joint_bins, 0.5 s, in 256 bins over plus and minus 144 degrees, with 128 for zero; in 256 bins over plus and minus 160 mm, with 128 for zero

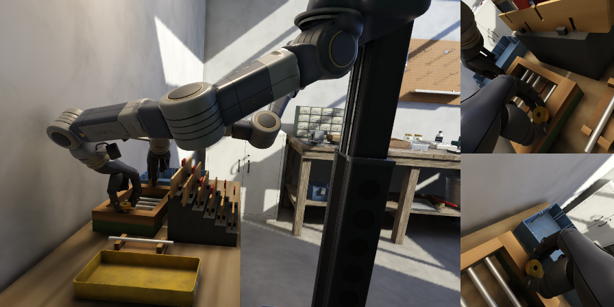R joints -61 54 62 54 -82 -82 83, 538 -23 82, 0 0 -100, 43 -90 0, 23, tips 16 28 125, 24 66 126, 7 66 126, -10 40 66, -21 39 59. L joints 28 64 -77 41 100 -88 -106, 534 177 82, 0 0 -100, 41 91 0, 24, tips 15 -27 124, 24 -66 125, 7 -66 126, -10 -41 66, -21 -40 59. Torso joints 655. Base. Camera 209 765 369, 9 -97 -21, -99 -10 7

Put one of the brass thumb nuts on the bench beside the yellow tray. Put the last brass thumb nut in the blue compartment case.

120 118 132 147 148 144 87 18 129 134 126 128 125 127 128 125 127 128 128 125 128 128 125 144 122 124 151 120 148 165 21 128 126 127 128 129 128 128 129 128 128 128 125 129 127 125 128 128 128 128
